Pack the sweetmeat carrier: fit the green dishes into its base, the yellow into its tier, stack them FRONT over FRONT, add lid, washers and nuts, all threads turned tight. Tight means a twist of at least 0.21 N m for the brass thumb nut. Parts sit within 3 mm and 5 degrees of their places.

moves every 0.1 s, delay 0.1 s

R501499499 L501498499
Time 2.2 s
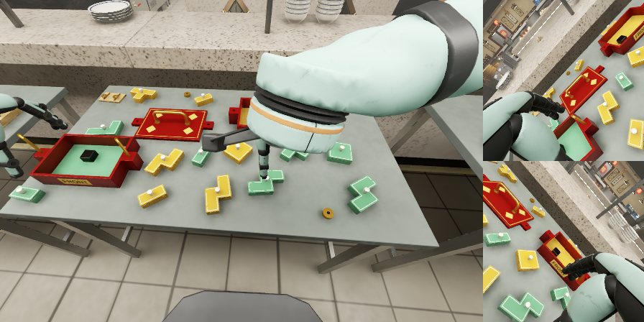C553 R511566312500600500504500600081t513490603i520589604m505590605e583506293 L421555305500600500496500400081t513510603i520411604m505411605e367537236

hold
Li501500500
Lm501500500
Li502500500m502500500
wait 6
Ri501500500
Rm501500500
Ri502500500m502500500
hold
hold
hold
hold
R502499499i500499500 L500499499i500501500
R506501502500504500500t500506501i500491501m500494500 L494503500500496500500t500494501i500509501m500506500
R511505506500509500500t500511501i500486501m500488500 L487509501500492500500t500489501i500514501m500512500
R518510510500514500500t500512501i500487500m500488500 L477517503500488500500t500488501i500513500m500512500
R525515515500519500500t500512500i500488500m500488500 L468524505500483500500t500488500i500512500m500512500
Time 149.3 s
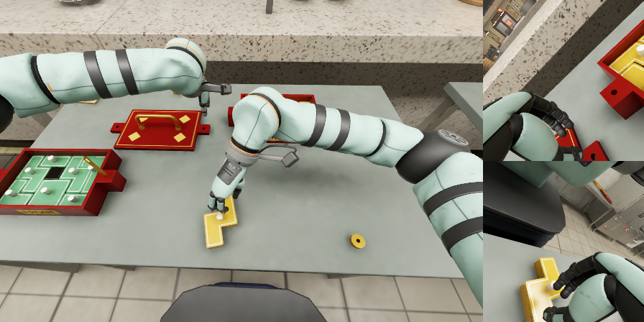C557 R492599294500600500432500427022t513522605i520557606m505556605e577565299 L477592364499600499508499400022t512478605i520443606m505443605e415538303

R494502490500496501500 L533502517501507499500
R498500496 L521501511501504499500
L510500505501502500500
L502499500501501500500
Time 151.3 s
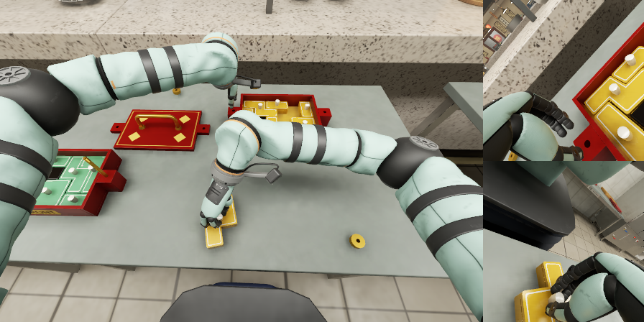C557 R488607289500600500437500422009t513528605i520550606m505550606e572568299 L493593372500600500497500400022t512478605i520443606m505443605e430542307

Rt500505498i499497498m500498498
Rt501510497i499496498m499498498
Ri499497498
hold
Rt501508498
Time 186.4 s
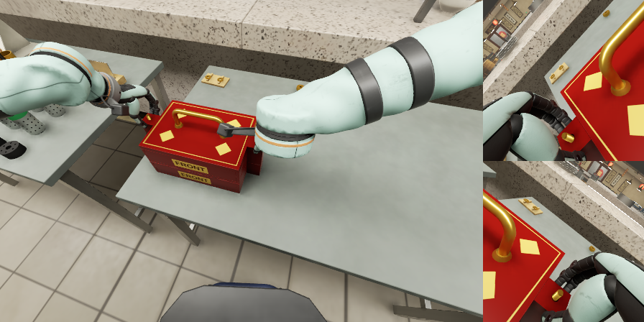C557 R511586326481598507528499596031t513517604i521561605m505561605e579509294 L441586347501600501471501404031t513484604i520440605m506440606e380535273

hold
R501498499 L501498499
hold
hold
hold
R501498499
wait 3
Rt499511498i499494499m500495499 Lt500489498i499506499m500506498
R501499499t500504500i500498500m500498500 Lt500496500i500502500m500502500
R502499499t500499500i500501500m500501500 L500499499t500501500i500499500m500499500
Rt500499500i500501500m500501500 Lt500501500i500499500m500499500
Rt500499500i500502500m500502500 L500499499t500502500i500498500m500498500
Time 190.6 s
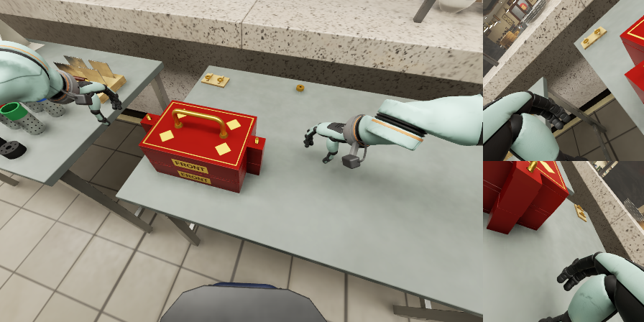C557 R550600330500600500450500587048t513509605i520570605m505569605e616519274 L414587352500600500495500400048t513491605i520431605m506431605e375533265

hold
R501499499 L501499499
hold
hold
B500501498
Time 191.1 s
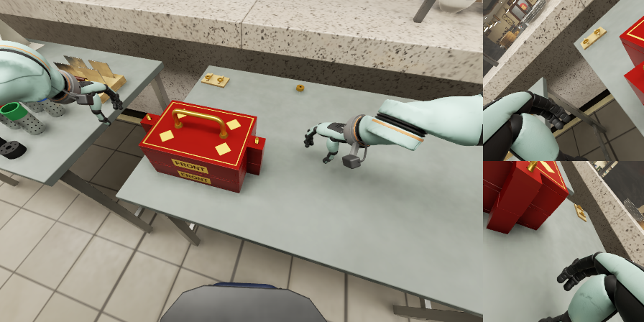C557 R550600330500600500450500587048t513509605i520570605m505569605e616519274 L414587353500600500495500400048t513491605i520431605m506431605e376533265

L501498499 B499505492
B499511481
B499517469
B498523459
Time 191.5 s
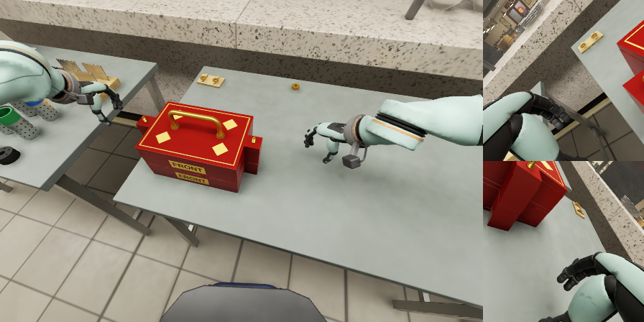C557 R550600330500600500450500587048t513509605i520570605m505569605e615519274 L414587353500600500495500400048t513491605i520431605m506431605e375533265

B497528450
B497532441
B498536434
B498539429
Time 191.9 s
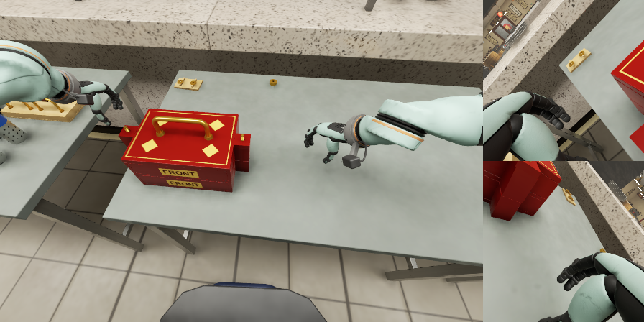C557 R550600330500600500450500587048t513509605i520570605m505569605e616519277 L414587353500600500495500400048t513491605i520431605m506431605e376533262

B498541426
B498542424
B498542424
B497541425
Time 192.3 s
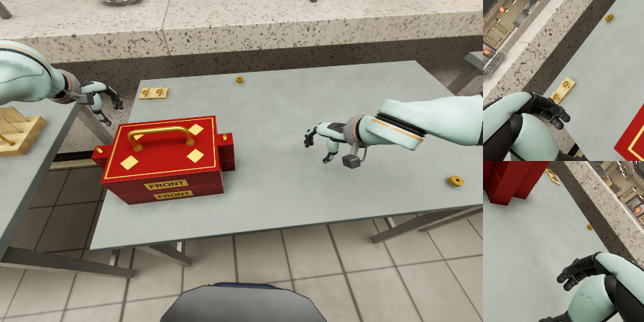C557 R550600330500600500450500587048t513509605i520570605m505569605e616519278 L414587353500600500495500400048t513491605i520431605m506431605e376533262

B497539429
B498537434
B498533441
B498528449
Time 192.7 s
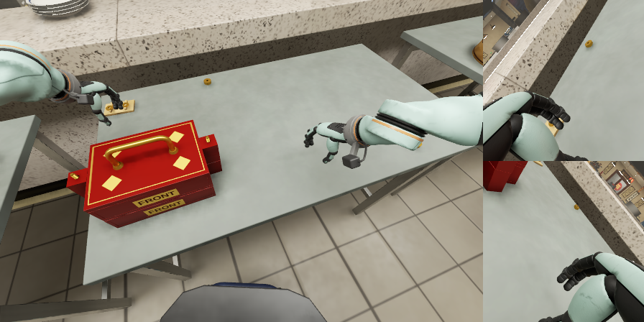C557 R550600330500600500450500587048t513509605i520570605m505569605e616519274 L414587353500600500495500400048t513491605i520431605m506431605e376533266

B498523458
B498517468
B499511479
B500505491
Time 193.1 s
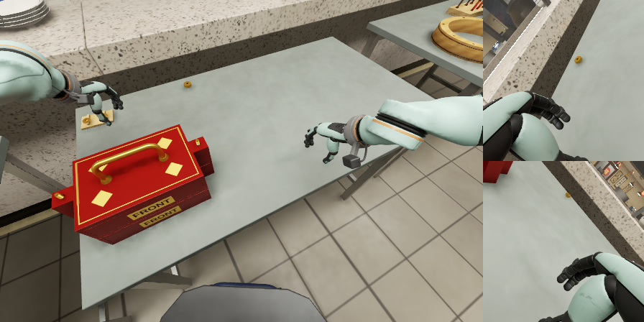C557 R551600330500600500450500587048t513509605i520570605m505569605e616519275 L415587353500600500495500400048t513491605i520431605m506431605e376533264

hold
hold
hold
hold
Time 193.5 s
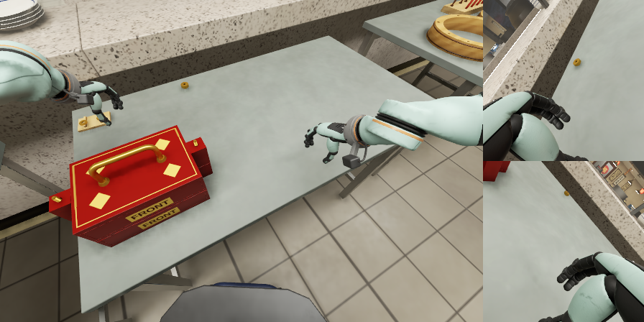C557 R550600330500600500450500587048t513509605i520570605m505569605e616519274 L414587353500600500495500400048t513491605i520431605m506431605e375533265

hold
hold
hold
L494502503500497500500t500501500i500499500m500498500
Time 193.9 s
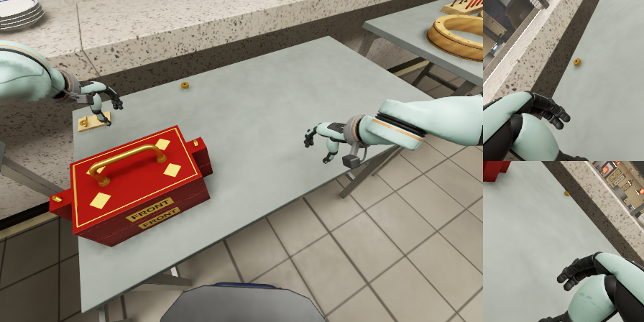C557 R550600330500600500450500587048t513509605i520570605m505569605e616519274 L414587353500600500495500400048t513491605i520431605m506431605e376533265

L486506509500494500500
L477512516500491500500
L468517522500487500500
L462520527500484500500
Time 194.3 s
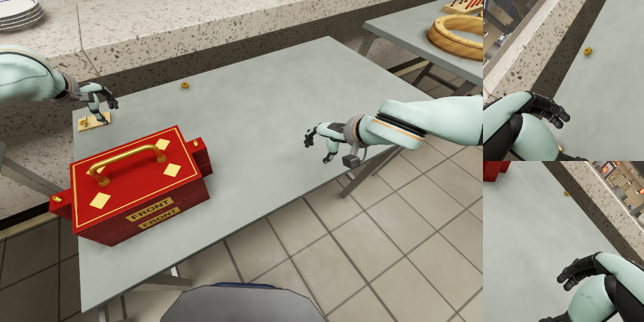C557 R550600330500600500450500587048t513509605i520570605m505569605e616519274 L406592358501600500506500400050t513492605i520430605m506429605e376535267

L458522530501483501500
L459521528501484501500
L464518524501485501500
L474513517501489501500
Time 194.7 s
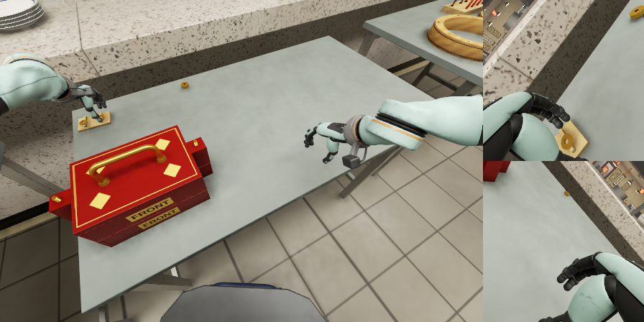C557 R550600330500600500450500587048t513509605i520570605m505569605e616519274 L389602371501600499530499405050t513492605i520430605m506429605e381543275

L483508511501493501500
L492502505501496501500
hold
L500498499
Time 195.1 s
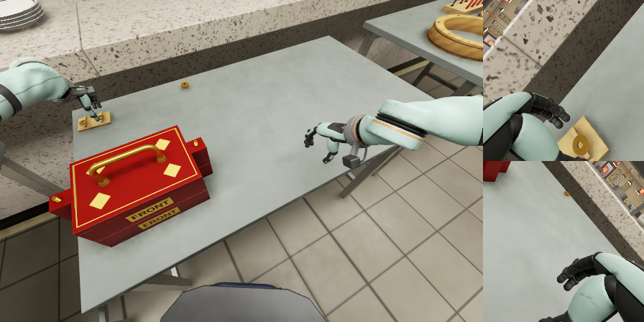C557 R550600330500600500450500587048t513509605i520570605m505569605e616519274 L382605375500600500539500408050t513492605i520430605m506429605e384547280

hold
L501498499
Lt500502500i499497500m499504499
Lt500508501i497491501m498518491
Lt500514500i495485500m499529476
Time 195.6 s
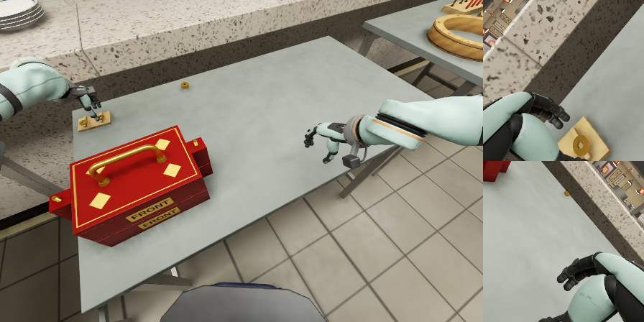C557 R550600330500600500450500587048t513509605i520570605m505569605e616519274 L382606375500600500539500408051t513493605i520428606m505432604e384547280

Lt500515498i495486498m500527464
Lt500511498i495491498m502516472
hold
Lm500502494
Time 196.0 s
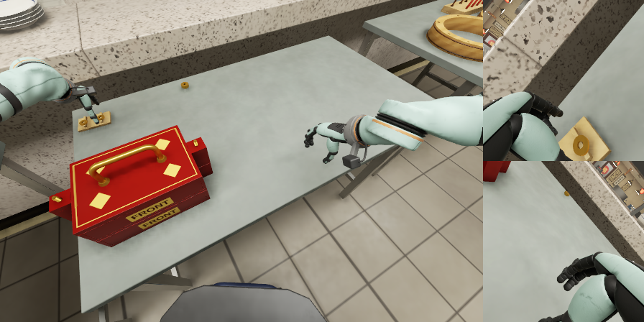C557 R550600330500600500450500587048t513509605i520570605m505569605e616519274 L382605375500600500539500408060t513510603i513412604m505463568e384547280

Lm500500495
hold
hold
hold
hold
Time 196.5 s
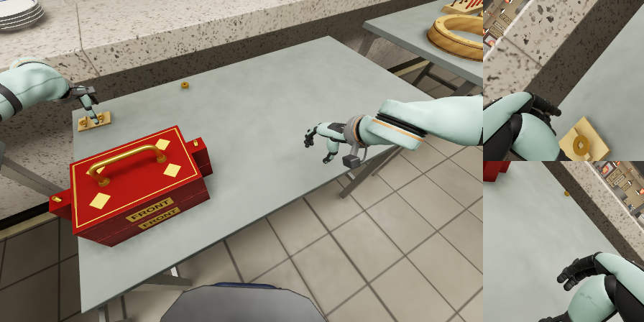C557 R550600330500600500450500587048t513509605i520570605m505569605e616519274 L382605375500600500539500408061t513511603i513411604m505463563e384547280

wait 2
Lt500494501i500505501
Lt500490500i500512497
Lt500487495i500516489
Lt500487488i500513487
Lt500489488i501510491
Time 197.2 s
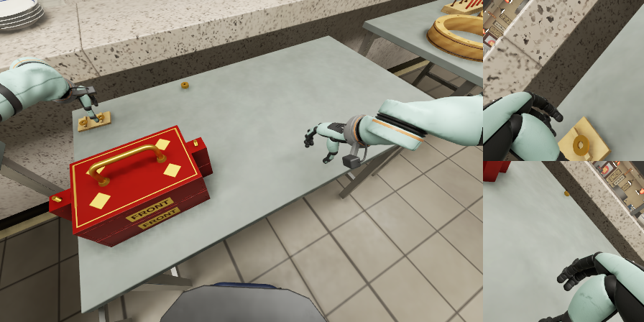C557 R550600330500600500450500587048t513509605i520570605m505569605e616519274 L382605375500600500539500408037t513496599i513429595m505463563e384547280

Lt500490491
Lt500493496i500503499
Lt500498499i500504500
Lt500499500i500501500
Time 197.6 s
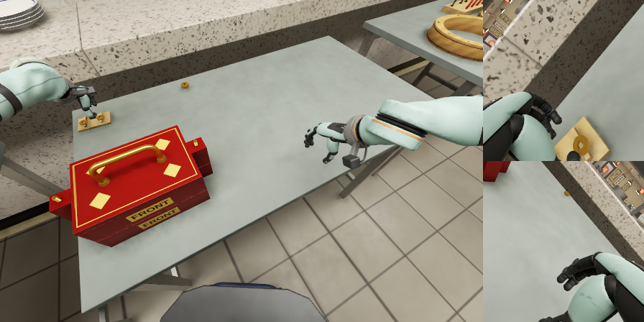C557 R550600330500600500450500587048t513509605i520570605m505569605e616519274 L382605375500600500539500408025t513487591i513434592m505463563e384547280

Lt500498499i500503499m500500498
Lt500497500i500501500m500500499
Lt500499500i500502500
Lt500501500i500500501m500500501
Lt500501500i500501500
L500499499t501499500i500499500
hold
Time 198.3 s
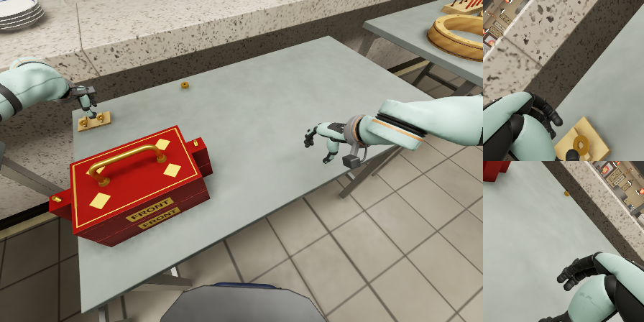C557 R550600330500600500450500587048t513509605i520570605m505569605e616519274 L382605375500600500539500408022t513485591i514438592m505463562e384547280

L501499499
hold
Li500501500
hold
L501499498
hold
L500499499
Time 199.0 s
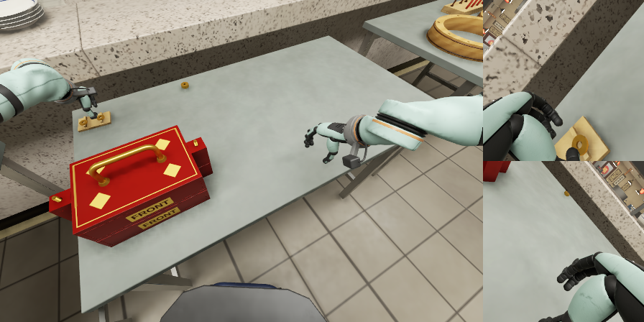C557 R550600330500600500450500587048t513509605i520570605m505569605e616519274 L382606375500600500539500408021t514484591i514438592m505463562e384548280

L500502499
L500505499
L500507499
L501509499
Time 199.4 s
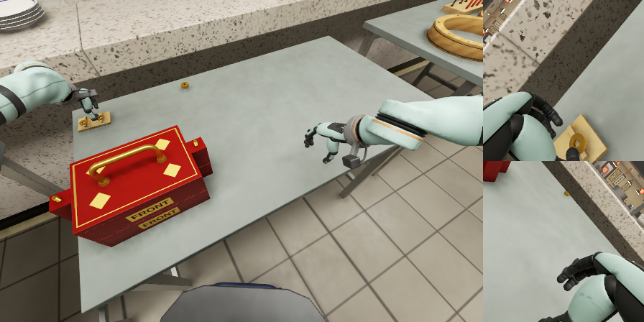C557 R550600330500600500450500587048t513509605i520570605m505569605e616519274 L382608376500600500539500408021t514484591i514438592m505463562e385548281

L501509499500499500500
L500507499
L500504498
L501500498
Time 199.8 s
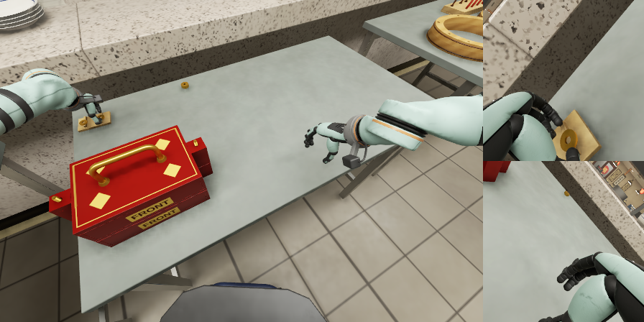C557 R550600330500600500450500587048t513509605i520570605m505569605e616519274 L382613376500600500540500408021t514484591i514438592m505463562e385551281

hold
Lt500498500i500502500
Lt500495500i500505500
hold
Li500505500
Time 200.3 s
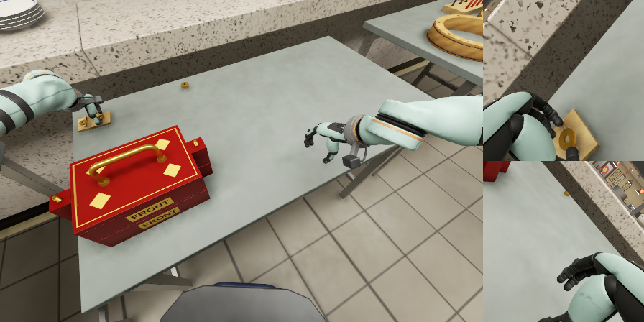C557 R550600330500600500450500587048t513509605i520570605m505569605e616519274 L382613376500600500540500408018t514482591i514440592m505463562e385551281

Lt500498500i500505500
Lt501498500i501505500
Lt501498500i501505500
Lt501497500i501505500
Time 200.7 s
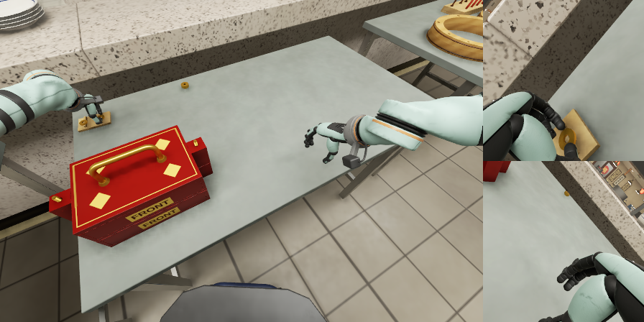C557 R550600330500600500450500587048t513509605i520570605m505569605e616519274 L382613376500600500540500408011t514478591i515446592m505463562e385551281

Lt499500500i500501500
Lt499498499i500503498m500500499
Lm500500497
Lt500496498i500504498
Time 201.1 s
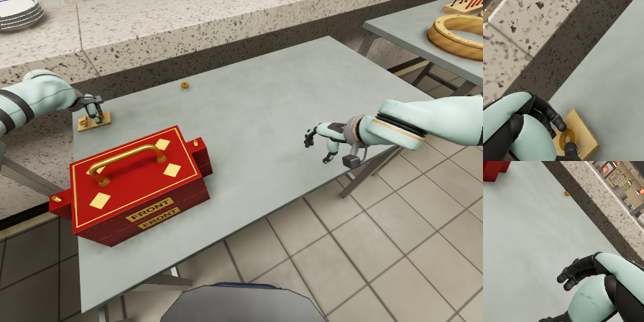C557 R550600330500600500450500587048t513509605i520570605m505569605e616519274 L382613376500600500540500408010t514478591i515447592m505463562e385551281

Li501505498m500500497
Lm500500497
hold
hold
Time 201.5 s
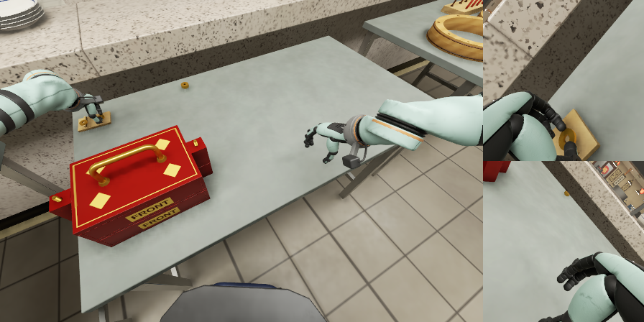C557 R550600330500600500450500587048t513509605i520570605m505569605e616519274 L382613376500600500540500408009t514477591i515447592m505463558e385551281

L503492498500501500500m500500498
L506485496500503500500
L514476491500507500500
L525469485500511500500e491480490
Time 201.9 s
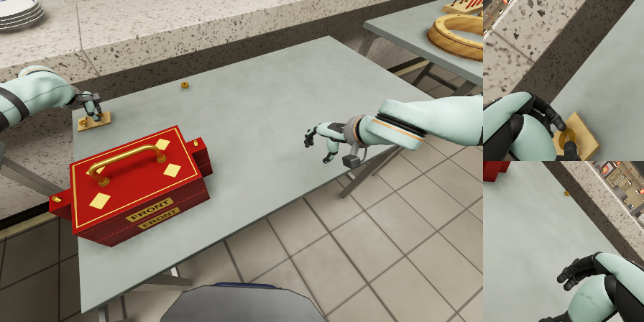C557 R550600330500600500450500587048t513509605i520570605m505569605e616519274 L384609374500600500536500407009t515477591i515447592m505463556e385549280

L532462481500514500500
L536459479500516499500
L538457478500517499500
L539457478500518499500
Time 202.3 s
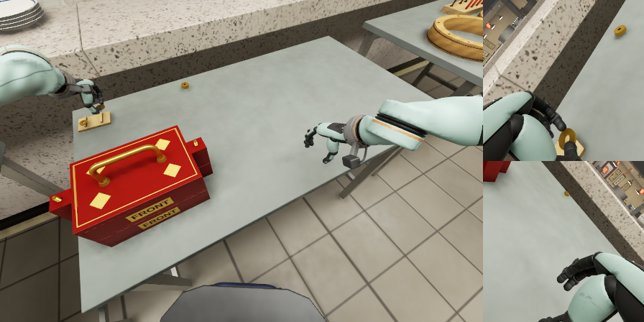C557 R550600330500600500450500587048t513509605i520570605m505569605e616519274 L398593367500600501515501401009t515477591i515447592m505463556e379540273

L542461477499519499500
L545467475499521500500
L548475473500522500500
L551483471500523499500
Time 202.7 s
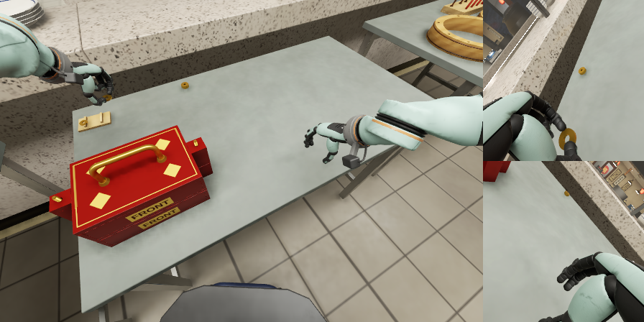C557 R550600330500600500450500587048t513509605i520570605m505569605e616519274 L416578357500600501485501401009t515477591i515447592m505463556e377533268

L553491470499524499500
L553496471499525499500
L553500471500525499500
L553502470500525499500e508505515
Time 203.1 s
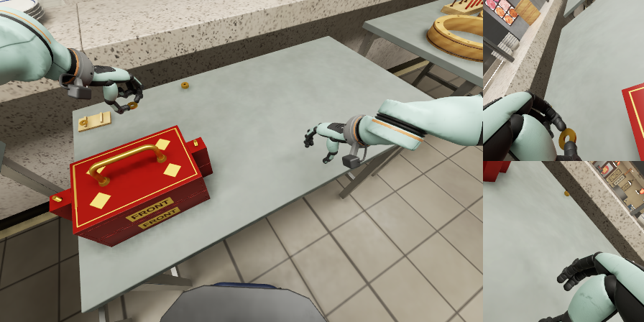C557 R550600330500600500450500587048t513509605i520570605m505569605e616519274 L439575344500600501451501413009t515477591i515447592m505463556e377532268

L553504470500524499500e510506518
L553506471500524499500e513509522
L548507473500522500500
L540508477500518500500
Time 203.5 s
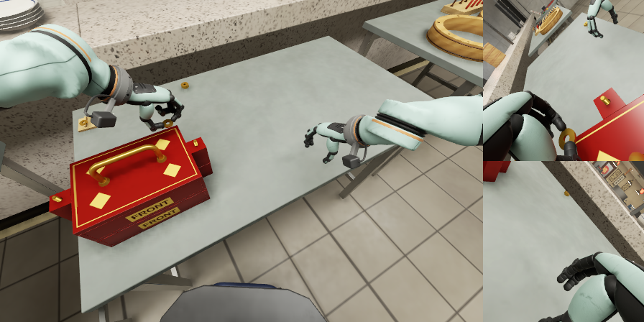C557 R550600330500600500450500587048t513509605i520570605m505569605e616519274 L462578332500600501423501436009t515477591i515447592m505463556e381534275

L530507482499514499500
L521504488499510499500
L511501493
L503499497500502500500
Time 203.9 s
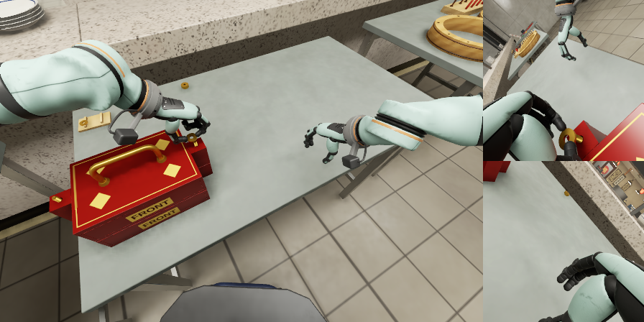C557 R550600330500600500450500587048t513509605i520570605m505569605e616519274 L474581325501600500413501451009t515477591i515447592m505463556e386538282

hold
hold
L501501499
L501504499
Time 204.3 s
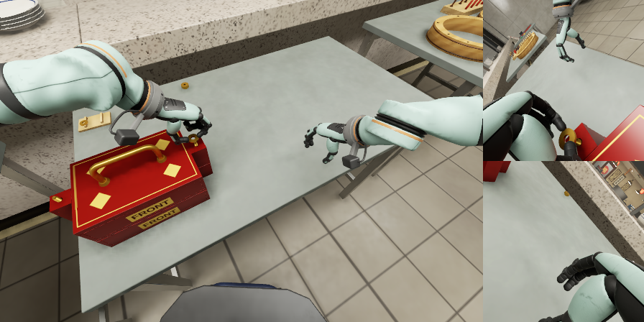C557 R550600330500600500450500587048t513509605i520570605m505569605e616519274 L474581325501600500412501452009t515477591i515447592m505463556e387538283

L501506499
L500507499
L500508499
L500507499
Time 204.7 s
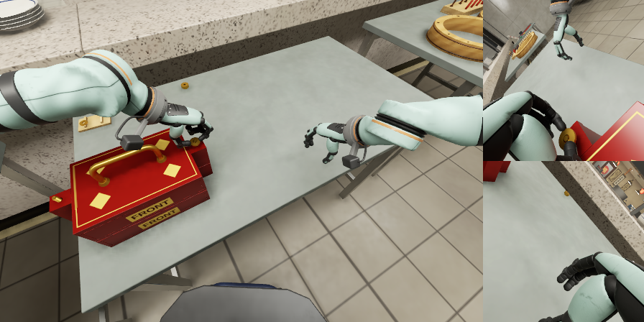C557 R550600330500600500450500587048t513509605i520570605m505569605e616519274 L474585325501600500412501452009t515477591i515447592m505463556e387541283

L500503499
L500500499
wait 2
Lt500498499i501504498
Lt500499500i500501500
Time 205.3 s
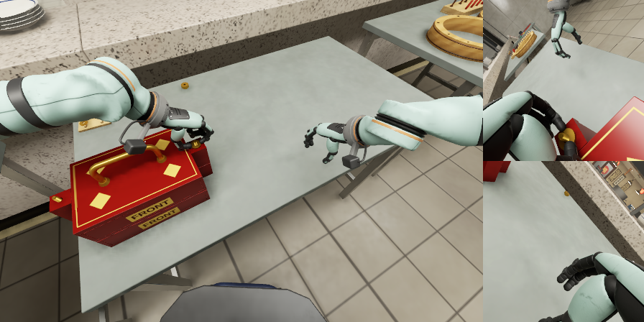C557 R550600330500600500450500587048t513509605i520570605m505569605e616519274 L474587325501600500412501452009t515477591i515447592m505463556e387541283

Lt500501500i500499500
Lt500502500i500498500
Lt500503500i500497500
Lt499506500i499493500m500500503
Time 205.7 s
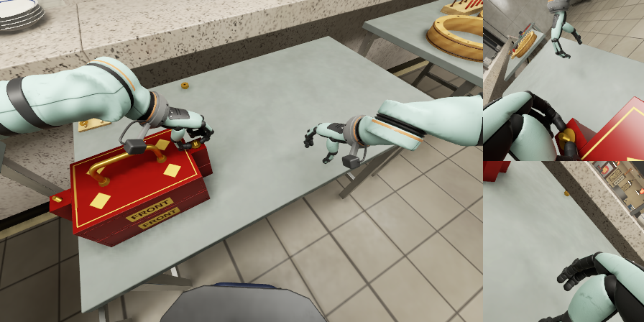C557 R550600330500600500450500587048t513509605i520570605m505569605e616519274 L474587325501600500412501452011t515478591i515446592m505463556e387541283

Lt499503499i499494499m500500505
Lt499502500m500500505
hold
Lm500500502
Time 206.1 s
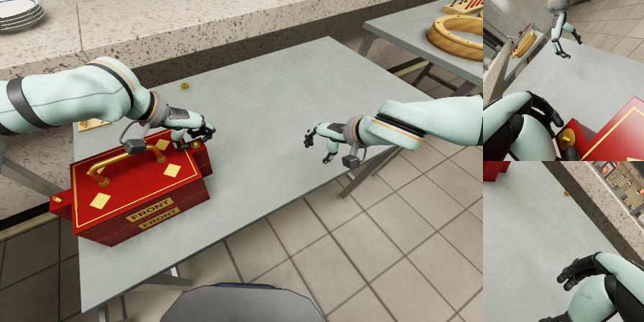C557 R550600330500600500450500587048t513509605i520570605m505569605e616519274 L474587325501600500412501452018t514482590i514440592m505463560e387541283

hold
hold
L499497499
L496492501500498500500
L490488503500495500500t500502500i500498500
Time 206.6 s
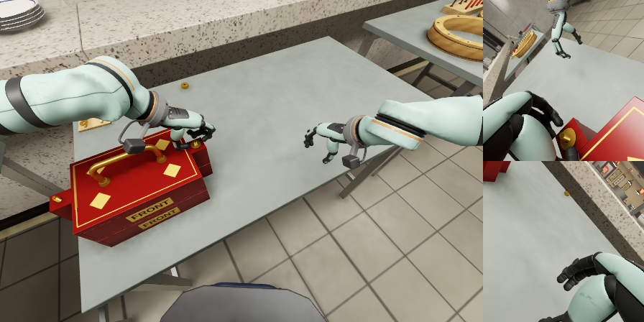C557 R550600330500600500450500587048t513509605i520570605m505569605e616519274 L474586325501600500412501452019t513482591i514439592m505463562e387541283

L477490508500490500500
L464493514500486500500
L453494519500482500500
L446495522500478500500
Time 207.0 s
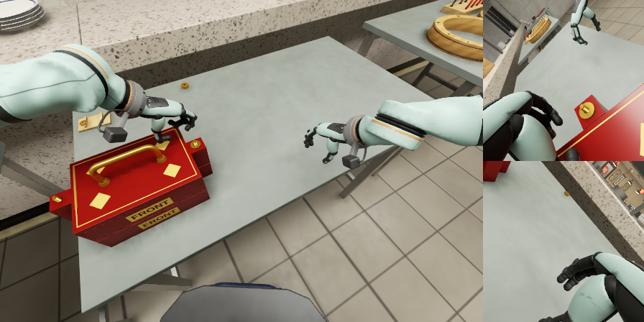C557 R550600330500600500450500587048t513509605i520570605m505569605e616519274 L459582332501600500425501434021t513484591i514437592m505463562e380536274

L445495523500477500500
L445495523500478500500
L445496522500478501500
L445497522500477501500
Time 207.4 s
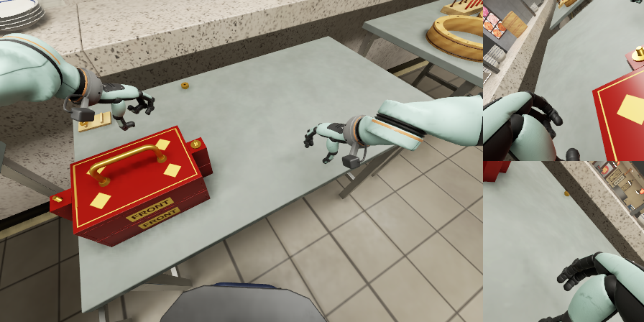C557 R550600330500600500450500587048t513509605i520570605m505569605e616519274 L437581341502600500448501415021t513484591i514437592m505463562e376533267

L445498523500477501500
L445499523501477501500
L445502523501477501500
L445505523500477501500
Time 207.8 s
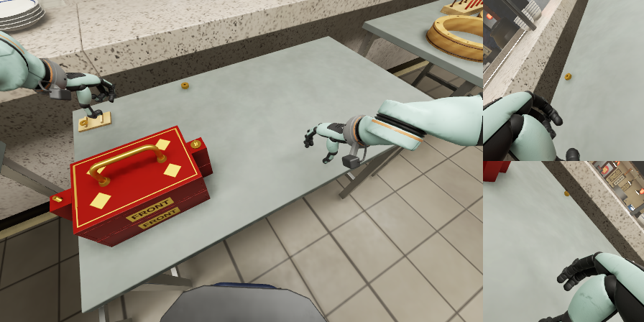C557 R550600330500600500450500587048t513509605i520570605m505569605e616519274 L412581352501600500481501402021t513484591i514437592m505463562e374532262

L447512522500478501500
L451521521500479501500e505510514
L454529520500481501500
L458534519501482501500
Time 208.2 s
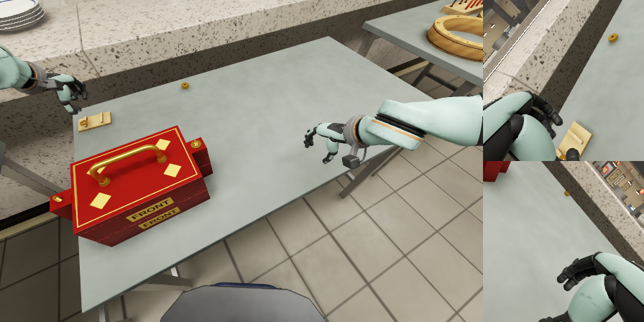C557 R550600330500600500450500587048t513509605i520570605m505569605e616519274 L389588361501600500514499401021t513484591i514437592m505463562e375535265

L463534516501484501500
L469531513501487501500
L477523509500490501500
L486514506500493501500
